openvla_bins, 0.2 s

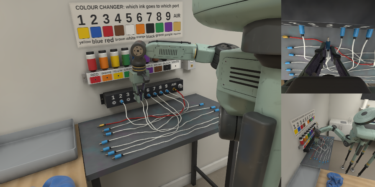R -5 22 843, 1 89 46, 90 -21 39, 12. Base. Camera 416, -8 -94 -33

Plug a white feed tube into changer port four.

125 130 138 129 133 130 0 128 128 128
